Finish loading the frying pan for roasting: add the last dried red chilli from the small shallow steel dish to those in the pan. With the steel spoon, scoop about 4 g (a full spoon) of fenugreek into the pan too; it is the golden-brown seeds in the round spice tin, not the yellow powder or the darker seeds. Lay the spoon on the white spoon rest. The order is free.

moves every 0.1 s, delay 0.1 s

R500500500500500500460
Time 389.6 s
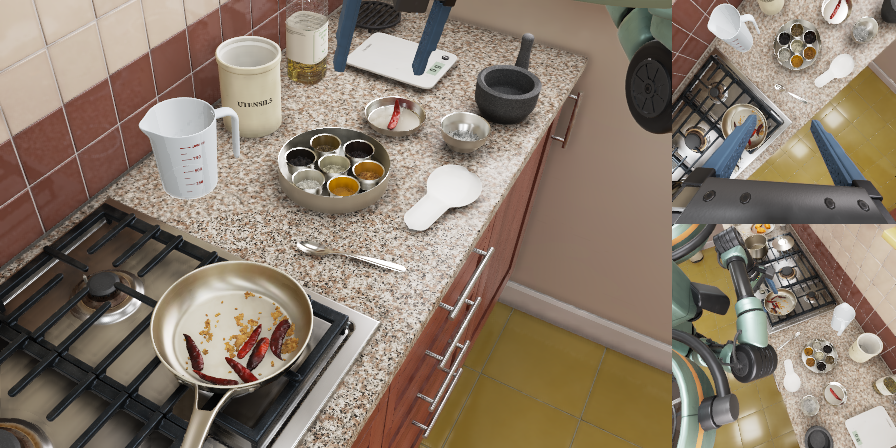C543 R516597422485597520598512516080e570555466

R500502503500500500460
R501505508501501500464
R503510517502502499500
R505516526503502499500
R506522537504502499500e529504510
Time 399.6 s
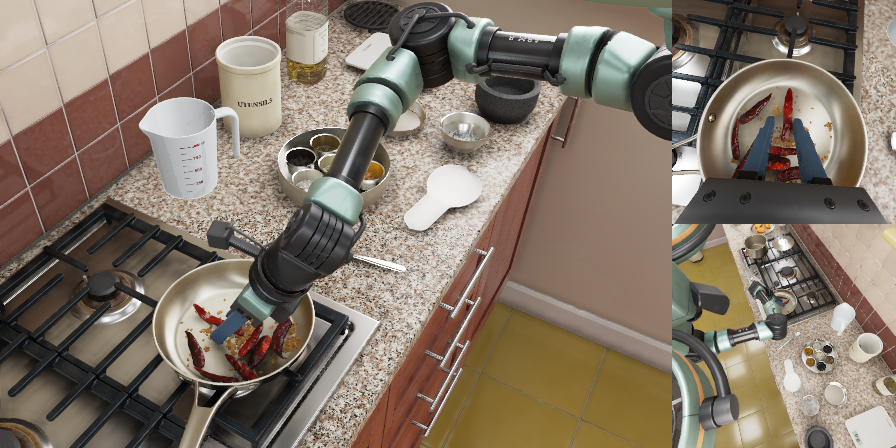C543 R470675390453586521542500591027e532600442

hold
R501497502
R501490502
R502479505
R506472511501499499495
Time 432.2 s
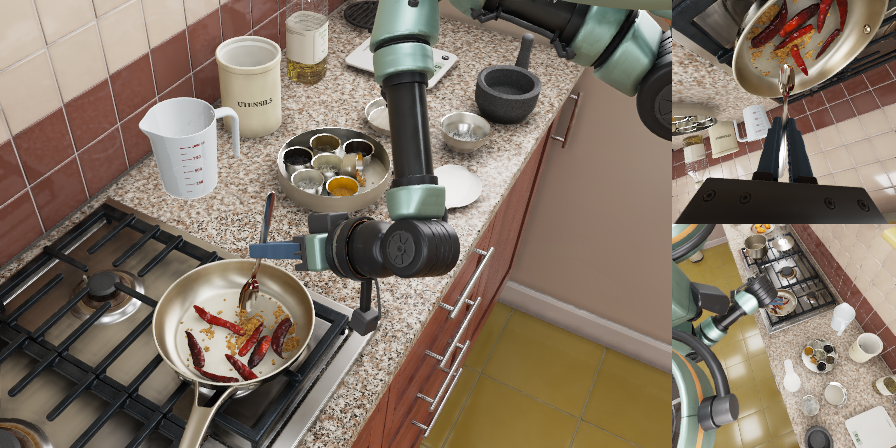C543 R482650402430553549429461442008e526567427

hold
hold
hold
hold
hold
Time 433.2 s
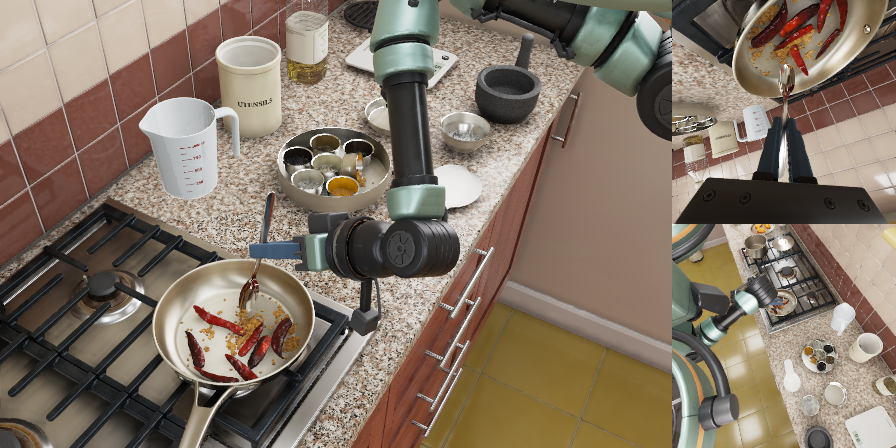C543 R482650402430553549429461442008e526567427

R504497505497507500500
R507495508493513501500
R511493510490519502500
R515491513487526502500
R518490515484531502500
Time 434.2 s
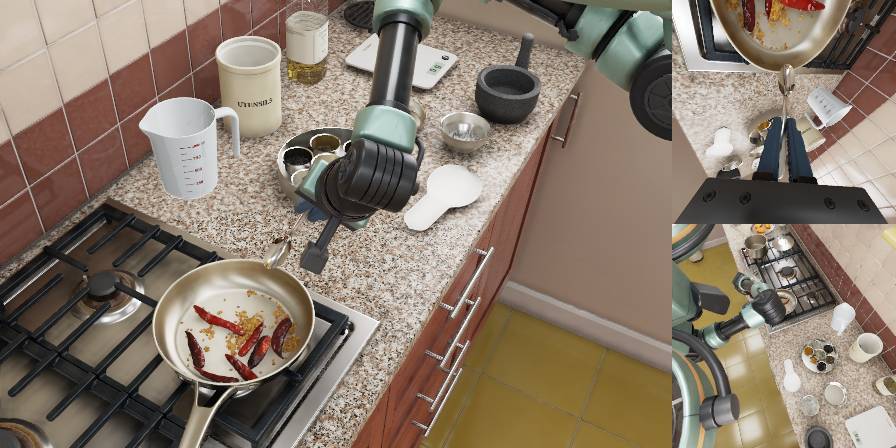C543 R498645416476576561419450531008e534567444

R532507532482535503500
R530506530481535502500
R529505530482534502500
R528506532483533502500
R527507534484530502500
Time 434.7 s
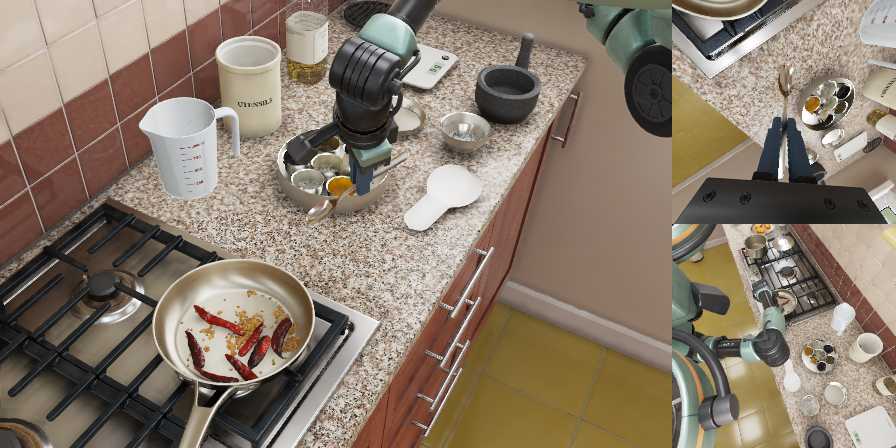C543 R516648433505593535463469588008e559569466

R526508536488524501500
R525510538491518500500
R524511539493513501500
R523512539495510501500
R522512539496510500500
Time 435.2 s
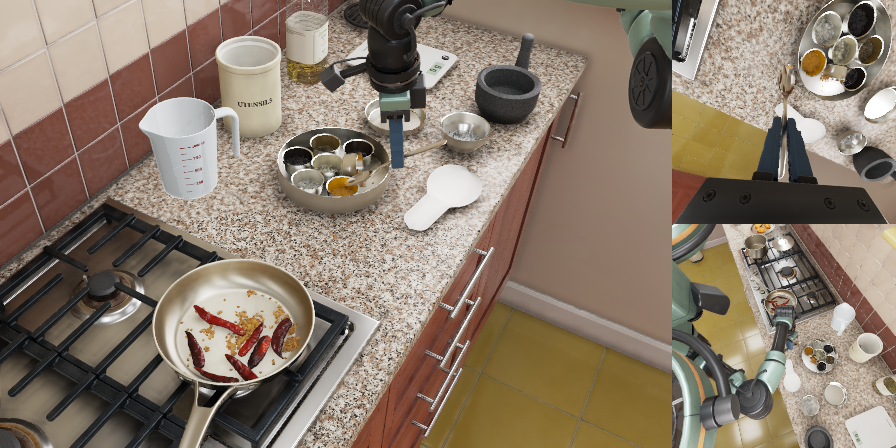C543 R530653453512599509505490599008e590575476

R521511539495510500500
R518513536495509499500
R512515531496508497500
R499518520497504494500
R489520509498501493500
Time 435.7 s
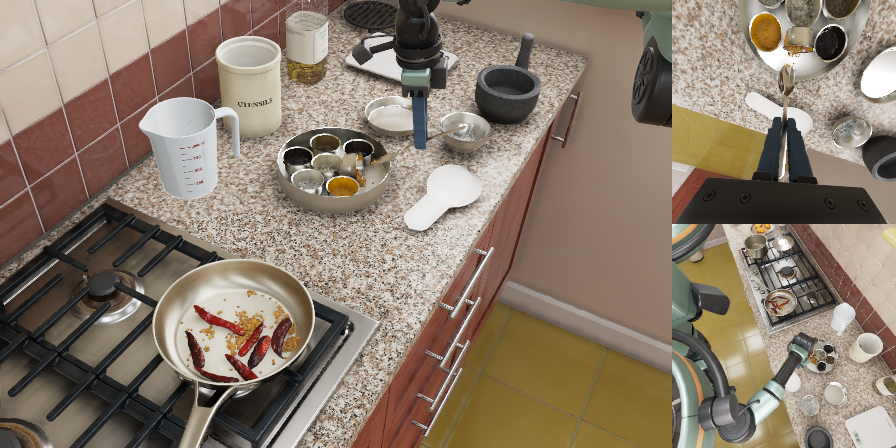C543 R540660473515599497523500597008e604580476

R486520503499500495500
R489517502
R491514502501500502500
R491511502502500505500
R491508502502500507500
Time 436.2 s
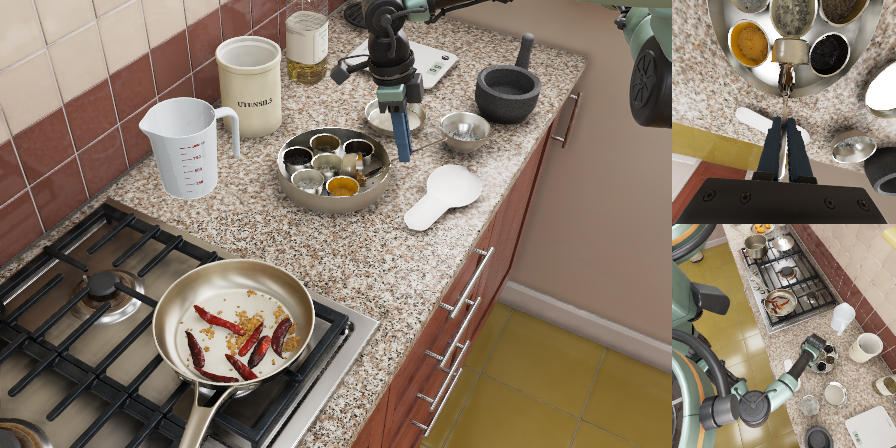C543 R535670476521598495524500597008e593586477

R493506502502500507500
R494505501501500507500
R495504501501500508500
R499503501503500511500e526507498
R502502500504500515500
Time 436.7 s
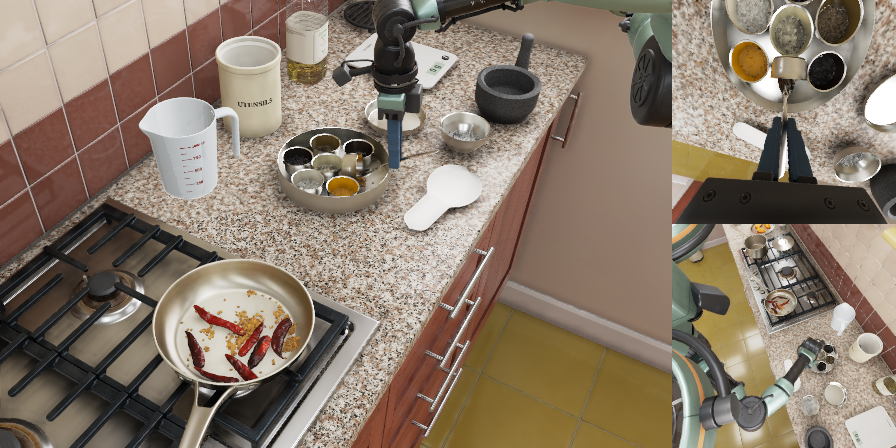C543 R531674477508600498524500597008e598588477

R504501499504500517500
R505500498504500516500
R509500497503500513500
R513500497502500510500
R516500497501500509500
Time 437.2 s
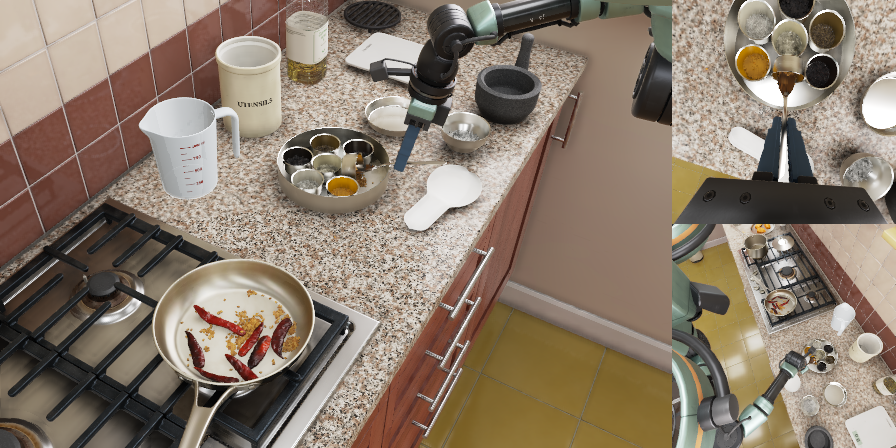C543 R534674477479598506524500597008e620592473

R517499496502500509500
R514496496503500512500
R509493497503500514500
R505492499502500511500
R502494500501500506500
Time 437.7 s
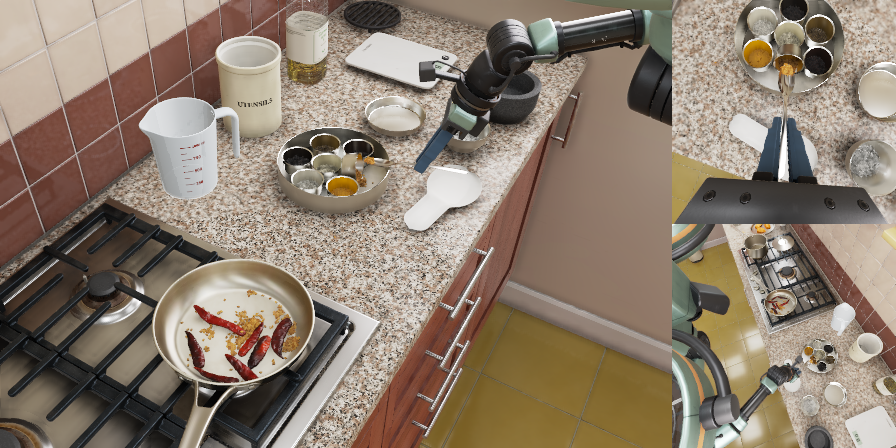C543 R541672475458590510524500597008e640595461

R500497500501500503500
hold
hold
hold
hold
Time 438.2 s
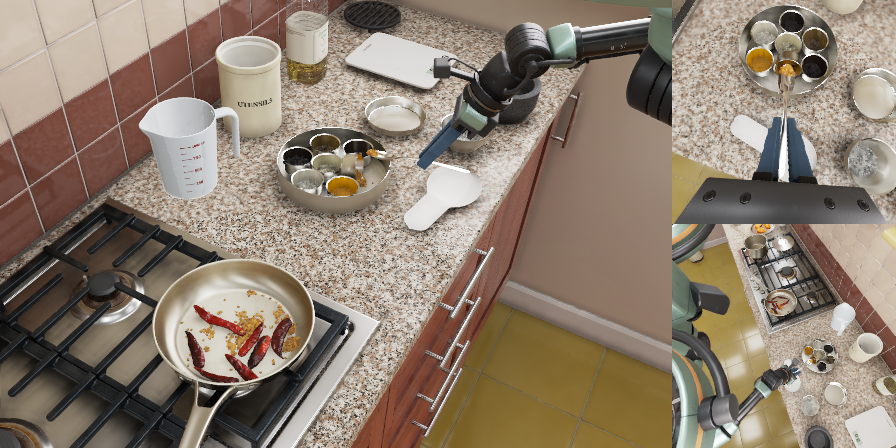C543 R542671475453587512524500597008e644596458

R499500500
R498499498500498500500
R496498494500496501500
R493495488500492501500
R489493483500488502500
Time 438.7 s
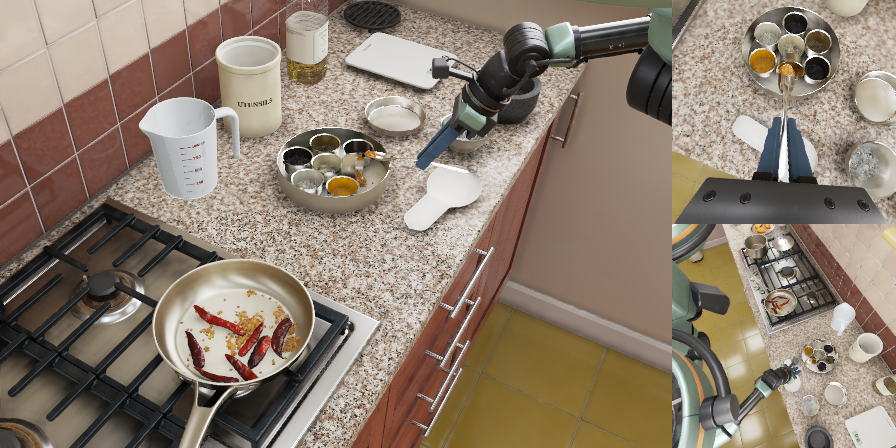C543 R540670474452587510521500598008e644596458

R485492478500485502500
R481491474500482502500
R478491471500480502500
R476493470500479501500
R474496469501479500500
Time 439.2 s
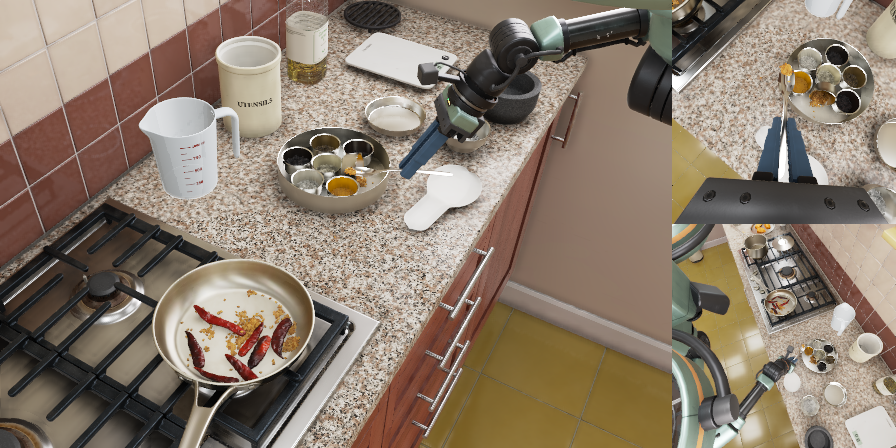C543 R531666461449586495491500600008e637593464

R473498469501479499500
R471499468500479499500
R469499467500478499500
R468500466501478499500
R468499466501479499500
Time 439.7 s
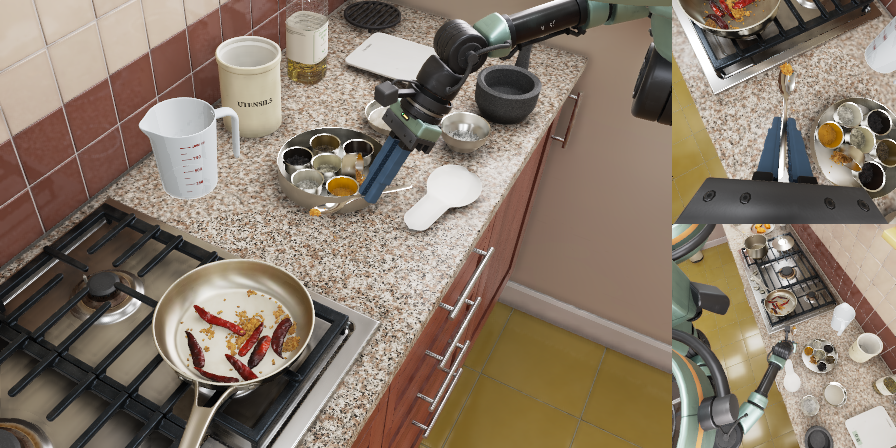C543 R516665443456587476451500587008e615592474

R466499465501479499500
R466499465502479499500
R468497467507480499500
R471494471514481499500
R477490478523485500500
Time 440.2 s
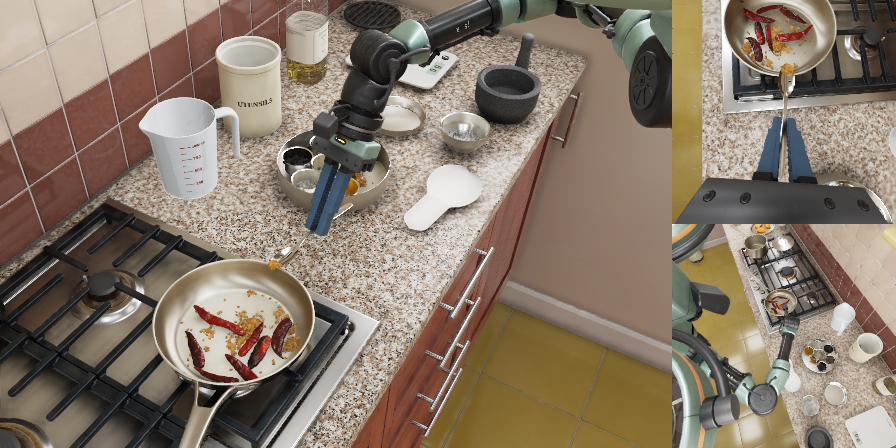C543 R497664424471589466421498561008e583592476

R483487483530488502500
R487486483533489503500
R488487482533489503500
R488487483531487505500
R489488486529485506500
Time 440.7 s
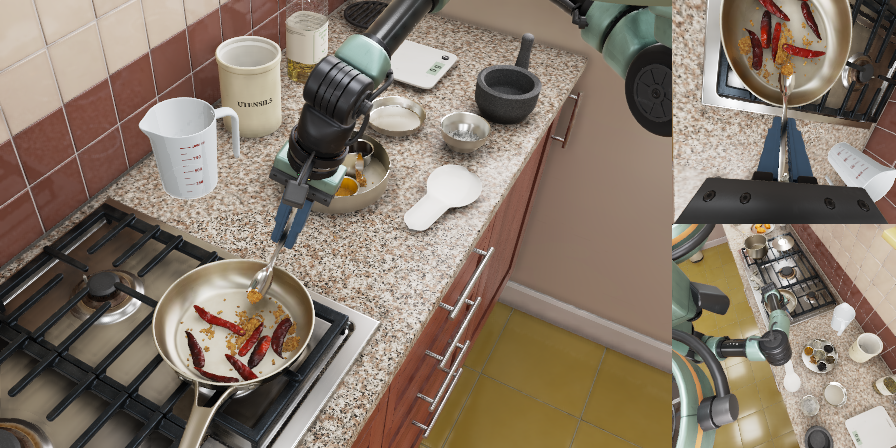C543 R488658413473596512409471530008e550573462

R491489488528482507500
R493490489527479508500
R495492490526478508500
R496493489525479508500
R497494488522482507500
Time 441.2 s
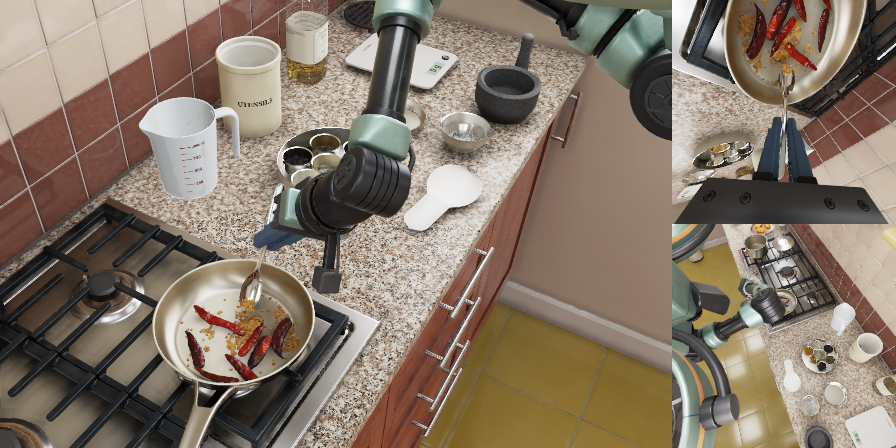C543 R483652407450574545414455476008e533565440

R498496489519485506500
R499498493513489504500
R500499496508493502500
R501500498504497501500
R500500499
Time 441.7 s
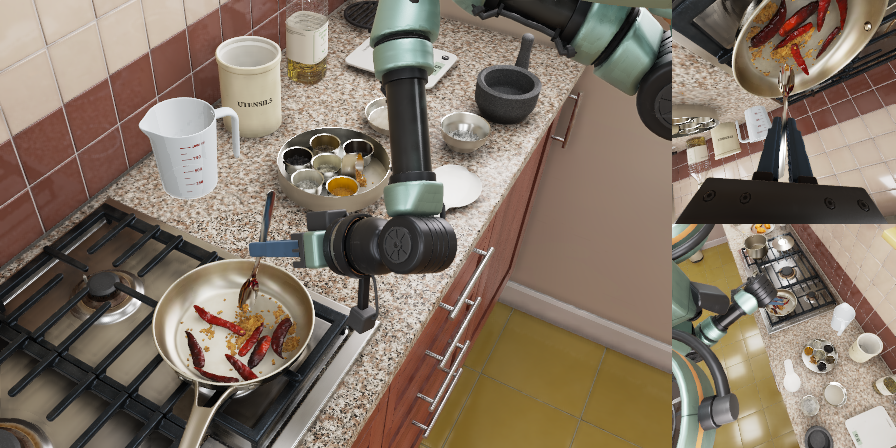C543 R482650402431553549429460442008e526566427

hold
hold
hold
hold
hold
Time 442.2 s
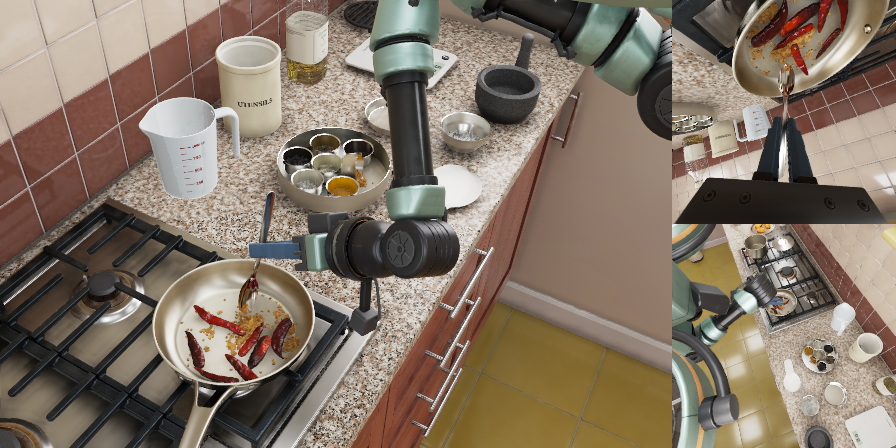C543 R482650402430552549429461441008e526566426

hold
R502499502498503500500
R504498504496507500500
R507495507493513501500
R511493510490519502500
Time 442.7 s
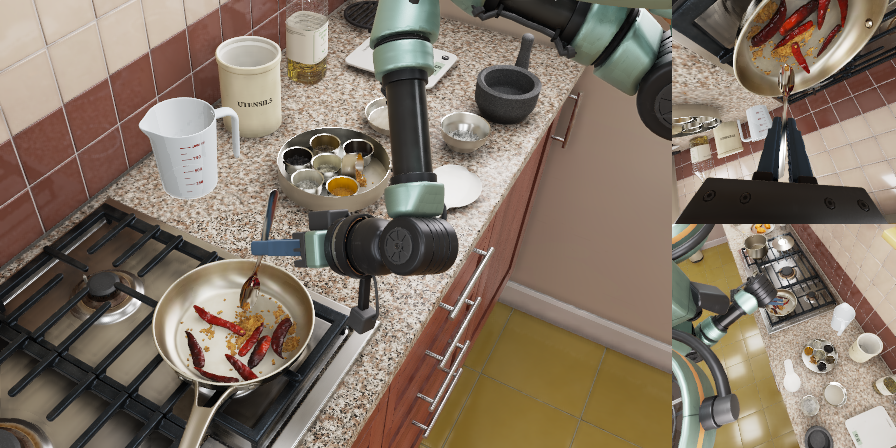C543 R483649403433554551426459446008e526566427

R515491513487525502500
R518490515484531502500
R522491518482534502500
R526495522482535502500e515506531
R530501528482535502500
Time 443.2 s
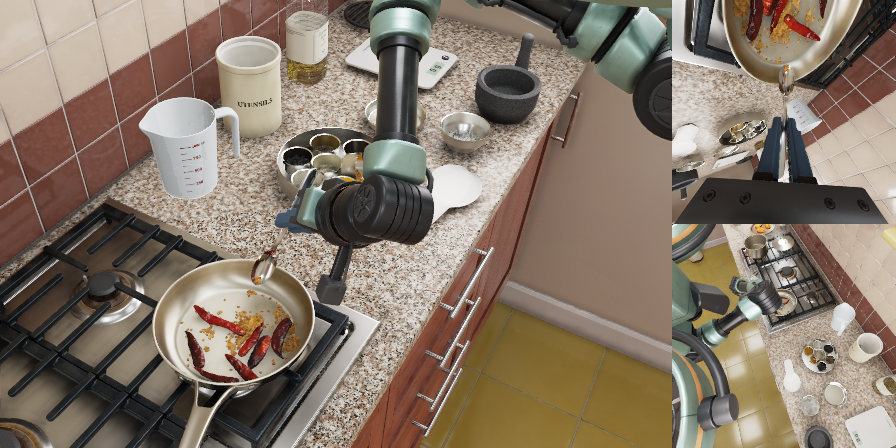C543 R492645410460568562414449501008e530567436

R532505533482534502500
R533507534482534502500
R532507533482535502500
R530506530482535502500
R529506529482534502500
